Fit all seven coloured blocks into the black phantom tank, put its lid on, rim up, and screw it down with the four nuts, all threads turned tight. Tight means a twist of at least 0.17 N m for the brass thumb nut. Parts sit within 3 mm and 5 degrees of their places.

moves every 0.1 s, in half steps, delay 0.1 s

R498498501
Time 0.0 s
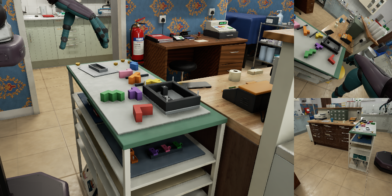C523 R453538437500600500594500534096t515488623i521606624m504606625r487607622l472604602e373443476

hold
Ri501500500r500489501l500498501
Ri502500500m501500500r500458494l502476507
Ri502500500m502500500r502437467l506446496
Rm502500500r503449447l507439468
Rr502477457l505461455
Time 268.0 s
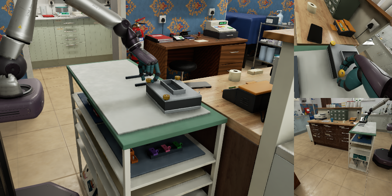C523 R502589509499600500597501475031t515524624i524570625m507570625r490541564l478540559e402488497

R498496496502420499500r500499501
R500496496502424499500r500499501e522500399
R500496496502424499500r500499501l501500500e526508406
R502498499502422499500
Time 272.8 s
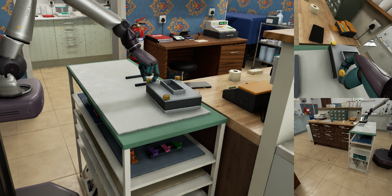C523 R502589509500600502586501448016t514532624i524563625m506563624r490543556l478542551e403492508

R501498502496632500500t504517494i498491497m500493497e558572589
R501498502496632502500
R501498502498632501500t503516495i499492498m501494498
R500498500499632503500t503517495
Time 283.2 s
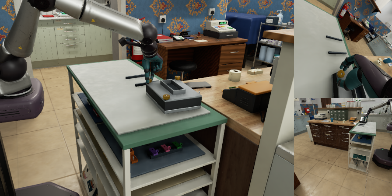C523 R502589508501600499503501600031t514524624i524569625m507570626r490541565l478539560e427509450

R499500498501374502500
R499502498501376502500
R497502499499386503500
R497502499499406503500
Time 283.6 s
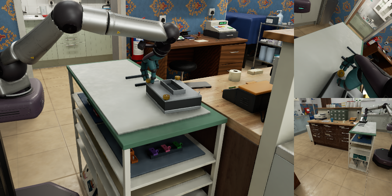C523 R503589508501600500435500576031t514524624i524569625m507570626r490541565l478539560e443524457

R496500502499440503500
R497498499498470501500
hold
hold
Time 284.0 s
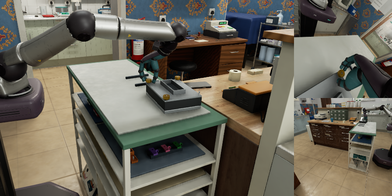C523 R503589508501600500417500556031t514524624i524569625m507570626r490541565l478539560e447528463

hold
Rt501506500i500495500m500494500
R497500499500502500500
R497500499500504500500i500495500m500494500
R497498499500506500500t500504499i500498500m499497499
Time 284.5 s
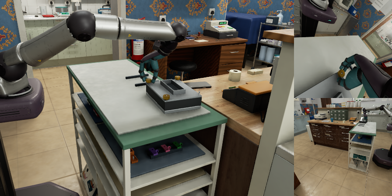C523 R503589508500600500417500556022t515529624i524565625m507565626r490541565l478539560e447528462

R497498499500514500500t501516495i499493498m499492496r500500498l501501498
R499498498500526500500t503526490i498488496m499487494r500500497
R499498498500554500500l501500497
R497498499502582499500i498488496m500487495r500500497l500500497
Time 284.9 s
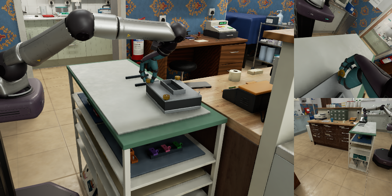C523 R503589508500600500424500565016t515532623i524563625m506563625r490541563l479540558e445526459

R497498499502606499500t502523492m500488495r500500497
R496498500502620499500t501521493m500489496l500500498
R496498500502628499500t502522491r500500497l501501498
R496498500502632499500t502521493i499490497l501501498
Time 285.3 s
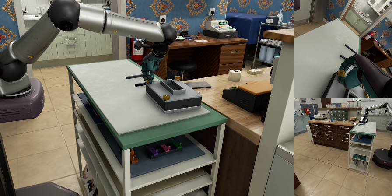C523 R502589508500600500478500597017t515531624i523563625m507563625r490541560l479540555e431512450

R497498499502634499500m499490496r500501497l500501498
R497498499502632499500t502520493i499491497m499491496l500500498
R496498500499624498500t502518494i498493498m499492497l500501498
R496500500499614498500t501515495i498494498m500493497r499501499
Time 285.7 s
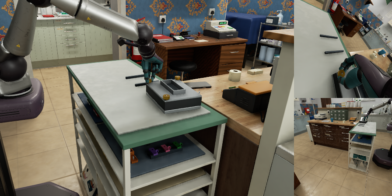C523 R502589508499600500554500584016t515531624i524562625m506563625r490541557l479541552e415496458

R496498500499604498500l500501499
R497498499501592497500r500501499e451462618
R498498501499582498500t502518494i499491497m500491496r500501499e461476608
R498498501499576498500t503521493i498489497m499489496
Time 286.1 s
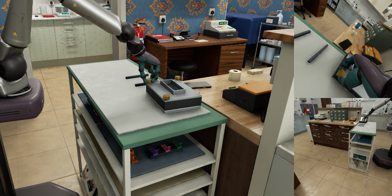C523 R502589508499600500593500537017t514532624i524563625m506563625r490542556l478542551e406488478

R498498501499576498500t503523491i498489496m499488495e475494600
R498498501499576498500
R498498501497578499500t503522492
R498498501497590499500
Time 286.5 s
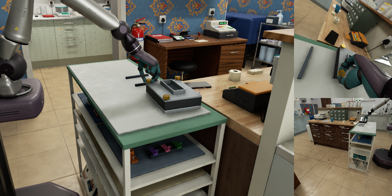C523 R502589509500600501600500491016t515532623i523563625m506563625r490543556l478542551e402488495

R500498500497608499500t503523491i498488496m500487495
R500496500497622499500e521546605
R500496500497630499500t503522492m500488496
R500496500498632501500
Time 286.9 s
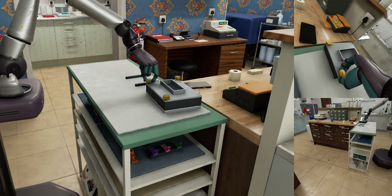C523 R502589509500600501574501433016t515532624i523563625m506563625r490543556l478542551e405495512

R500498500498632501500t503521493i499490497m500490496
R500498500498632501500t503519493i499491497m500491496
R500498500499632503500t503517495i499492498m500492497
R500498500499624503500t502515495i499494498m500493497
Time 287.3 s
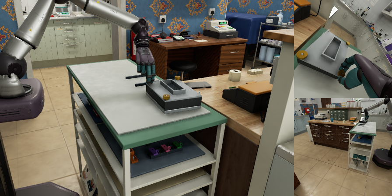C523 R502589509502600501503501400017t515531624i524562625m507563625r490543556l478542551e418509523

R500498500499612503500t502514496
R500498500499582503500t502513496i499495498m499493497
hold
R497498499501494502500t502506499i499497500m500496499
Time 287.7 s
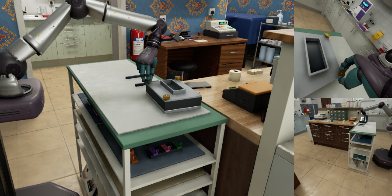C523 R503589509501600499444500417017t514531624i524563625m506564625r490543556l478542551e430520523

R497496499501450502500t500499500i500500501m501500500
R496496500500414500500t500498500i500502500m501503500
R497496499500392500500t499496500i500504500m500505500
R497496499500380500500t500495500i500506500m500506500r500499502l500499502e414416481
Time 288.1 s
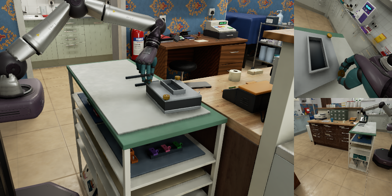C523 R503589509501600500472500404021t515529624i524565625m507566626r490543556l478542551e421512524

R497496499498376501500t500495500i500505500r500499504l500499503
R496496500498374501500i500502500m500502500r500497505l501497504
R496498500499374498500r500499506l501499505
R496498500499374498500
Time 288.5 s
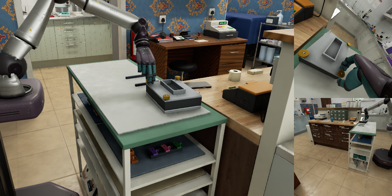C523 R502589509500600500545500410031t514524624i524570625m507571626r490540560l479539555e407498516

R496498497499374498500r500501503l500500503
R496498497499384498500m500499500r500500502
R496498497499400498500r500500502l500500502
R498498496502412499500
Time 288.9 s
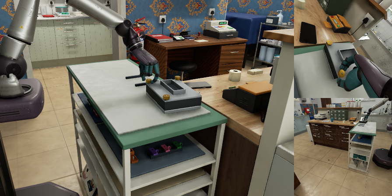C523 R502589509500600500595500470031t514524624i524570625m507570626r490541565l479539559e402489501

R498498496502418499500r500500501
R499496494502422499500
R500496496501426497500e522500399
R502496495502426499500e528508405
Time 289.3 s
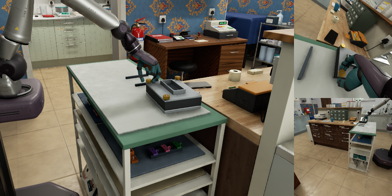C523 R502589509499600500599501512031t514524624i524570625m507570626r490541566l478540559e404488483

R501498497502424499500
R501498497502420499500
R501496497502414499500
R503494496503400501500
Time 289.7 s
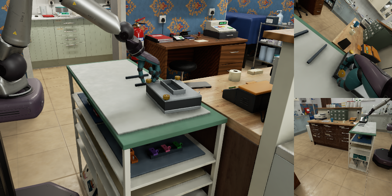C523 R502589509500600498583501555031t514524624i524570625m507570626r490541566l478540559e410491466

R503494496503388501500
R503496496503378501500
R501496497503376501500
R501498497503374501500
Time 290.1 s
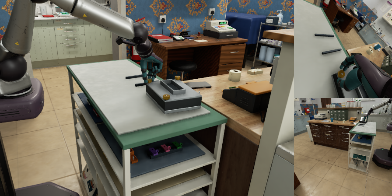C523 R502589509501600499530501595031t514524624i524570625m507570626r490541566l478540559e423505450

R500500496502374504500
R498502496501374502500
R499502498499378503500
R499502498499388503500
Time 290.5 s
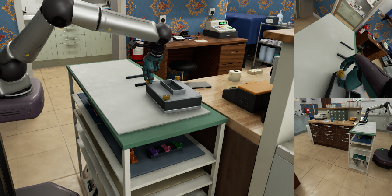C523 R503589508502600500457501590031t514524624i524570625m507570626r490541566l478540559e439521453

R497500499499406503500
R497500499499440503500
R497498499499470503500
hold
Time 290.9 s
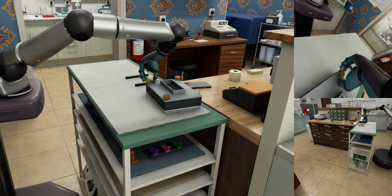C523 R503589509501600501418500558031t514524624i524570625m507570626r490541566l478540559e447529462

hold
hold
R496500500
Rt501505501i500494500m500493500
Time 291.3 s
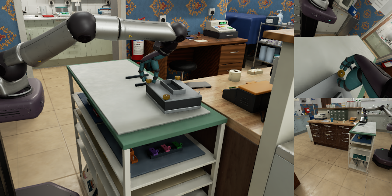C523 R503589509500600500417500556031t514524624i524570625m507570626r490541566l478540559e447529462

Rt501511501i500488500m500487500
Rt500512500i500488500
Rt500503499i500496499m500498499
R497500499t502518494i498492497m499491495r500500499l500500499
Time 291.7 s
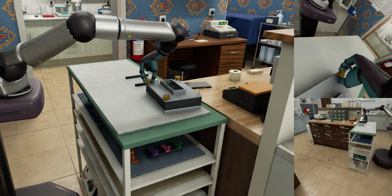C523 R502589509500600500417500556019t515528626i525562626m507562627r490541566l478540559e447529462

Rt504534484i497485493m498483490r500500497l500500497
R497498499500506500500t506545475i496478490m498477487l501500497
R497498499500534500500i496478490r500500497
R496496500500568500500i495478490r500500497l501501498
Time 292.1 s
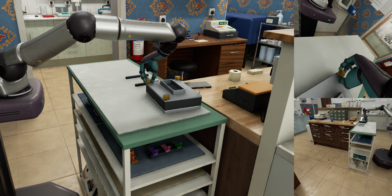C523 R503590509500600500421500561014t514532624i526561625m507561625r490541563l479540557e446528461

R495496498500600500500t507543476m498478488l500500498
R496496500500618500500t509543476r500500497l500500498
R496496500502626499500l500500498
R496496500502630499500t511543476r500501497l500501498
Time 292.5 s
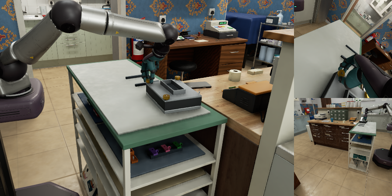C523 R503590509500600499473501596014t512532624i527560625m506561625r490540560l479540554e435516450

R496496502502630499500
R496496502502632499500i493478490r500501498l500501498
R496496502502632499500
R496498502502628499500r499501498
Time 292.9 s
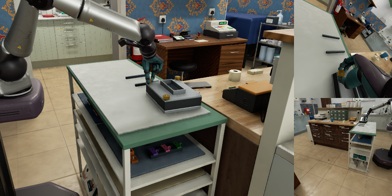C523 R503590508499600499550501587014t513532624i527560625m506560625r490542557l478541552e418499454

R496498502501614497500
R496496502501596497500
R496496502501584497500t511543476m499479489r500501499
R497496504499580498500e461478612
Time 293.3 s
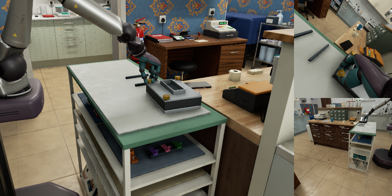C523 R502590508499600500591501542013t513532624i527560625m505560625r490542556l478541551e408489474

R499496503499578498500t511543475i493477489
R499496503499578498500e474496603
R499496503501580497500i495474488m503483491l500501500
R502496504501586497500t501541477m503487492
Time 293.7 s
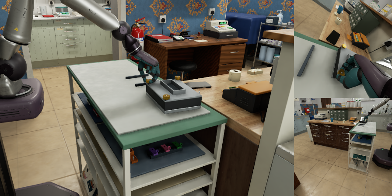C523 R502590508499600500600501495008t526535623i518565625m503551622r490543556l478542551e403488492

R503496505499594498500t495539478i502473489m503491494
R503496505497606499500t493540478m502492495
R504496507497618499500
R507494508499622498500t491541477m500492495
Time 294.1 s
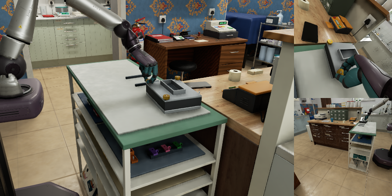C523 R501590508500600500579501439010t526534623i520565626m505552623r490543556l478542551e403493510

R507496505499622498500t491540478i499471487
R506496503500612500500
R507496501500596500500
R506496499500578500500t496540478i495473488m500485491
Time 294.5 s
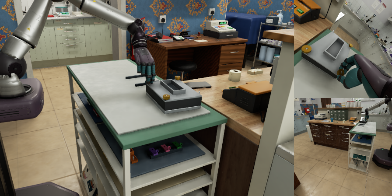C523 R502590509500600500523500403013t514533624i525563625m505560625r490543556l478542551e412504523

R503496496500564500500t501539479i494475489m500481490
R500496496500556500500t506537481i494477490
R498496496502550499500t513534483i492482491
R497496499502546499500t518531486i492486493
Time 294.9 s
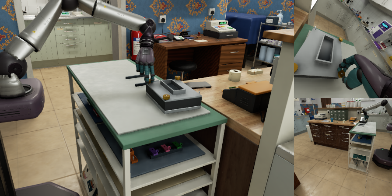C523 R503590508501600499486499401008t499537620i524557624m509561625r490543556l478542551e419511525

R496496502503546501500t521530487m497481491
R496496502501546502500t522532486i497482492
R501496502503546501500t521531486
R501498502502546499500t522530487m494482491
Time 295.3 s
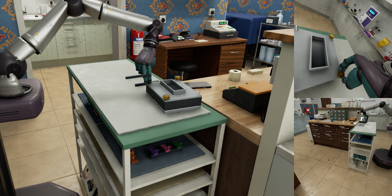C523 R502589508500600499459499409009t503536621i527558624m511561625r490543556l478542551e425517525

R503498501502546499500t522529487i493483492
R502498499502534499500t522528488m495483492
Rt521530486i494480491
R503498496t519536481i496476489m499483491
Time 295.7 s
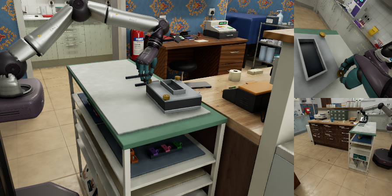C523 R502589509500600500441500419013t510533623i523563625m506559625r490543556l478542551e430520524

R503498496500502500500t517541477i496473487m499481490
R503498494500502500500i495471486m500484491
Rt516541477i493469485m501489494
Rt513537481i493474488m499490494
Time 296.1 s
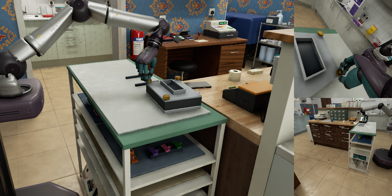C523 R501589510499600500440499420010t515534623i524564626m508554623r490543556l478542551e430521524

Rt505518494i499486496m498495498
Rt499499500i500499500m501508504
Rt501495500i497503500m501510504
Rt502494500i499503499m501513504
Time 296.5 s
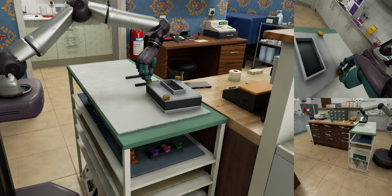C523 R501589510499600500440500420008t512534623i528567626m506547619r490543556l478542551e430521524

Rt502487501i499508499m501522506r500499502l500499501
Rt502490501i496508499m501528507r500498506l501498505
Ri496506499m501533507r500499505l500499503
Ri497499500m501532507r500499503l501498505
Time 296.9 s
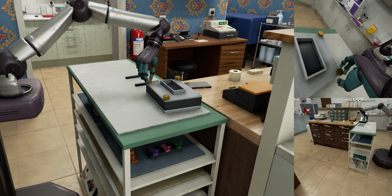C523 R502589509500600500440500420036t515523624i525575625m506571625r490541560l478540555e430521523

Ri499496500m500508501r500500502l500500503
Rm500493500r500500502l500500502
Rm500489499r500500502l500500502
Rm500492499r500500502
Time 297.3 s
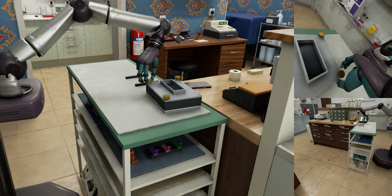C523 R502589509500600500440500420036t515522624i524571625m506574625r490541563l478540558e430521523

Rm500496500r500500502
Rr500500502l501500501
R499498498500482500500
R499498498500456500500l501499501
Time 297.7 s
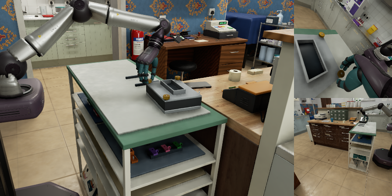C523 R502589509500600500445500417034t515522624i524571625m506571625r490541565l479540559e430520524

R497496499500430500500r500499501
R497496499500412500500e434438504
R499496498500402500500
R499498498500396500500
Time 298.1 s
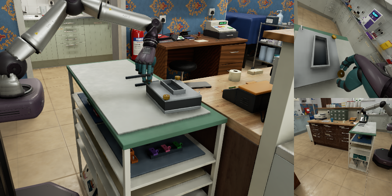C523 R502589509500600500486500401034t515522624i524571625m506571625r490540566l479539560e420511525

R499500498499402498500
R497500499499412498500
R497500499499438498500
hold
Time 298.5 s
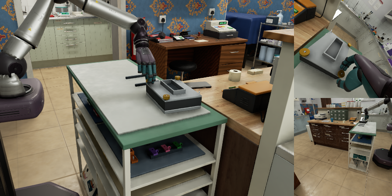C523 R502589509500600500541500409034t515522624i524571625m506571625r490540566l479539560e409501520

R497500499500488500500
R499500498
hold
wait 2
R500498496t500501501i500499501m500497500
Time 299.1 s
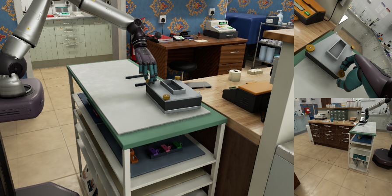C523 R502589509500600500543500410034t515522624i524571625m506571625r490540566l479539560e408500520

Rt500511501i500489501m500488500
Rt500511500i500488500m500488500
Rt500513500m500492500
Rt501513496i499495498m499495497r500500499l500501499
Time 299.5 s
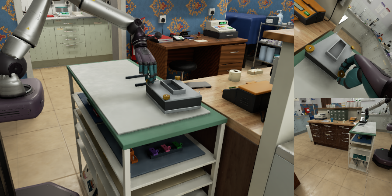C523 R502589508500600500543500410019t515528625i524562626m507562627r490540566l479539560e408500520

R499500498t503530487i498488494m499487492r500500497l500500498
Rt505542477i497481491m499480488l501500497
R500498496500520500500t504533484i498484494m499484492r500500497l501500497
R501498497500546500500t504534484r500500497
